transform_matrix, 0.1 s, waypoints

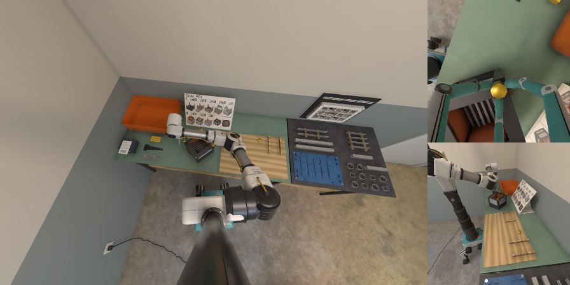R 494 197 955, 0 0 -100, 96 -27 0, 24, tips 0 -18 199, 16 9 200, -16 10 199. Base. Camera 37 -7 1975, 39 -2 -92, -7 -100 0
matrix: 0.265 0.964 0.001 0.494 0.964 -0.265 -0.001 0.197 -0.001 0.001 -1.000 0.955; gripper: 0.024; thumb: 0.000 -0.018 0.199; index: 0.016 0.009 0.200; middle: -0.016 0.010 0.199
base: 0.000 0.000 0.000

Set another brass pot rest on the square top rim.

matrix: 0.818 0.575 -0.001 0.493 0.575 -0.818 0.000 0.198 -0.001 -0.001 -1.000 0.955; gripper: 0.011; thumb: 0.000 -0.007 0.195; index: 0.001 0.000 0.194; middle: 0.000 0.000 0.193
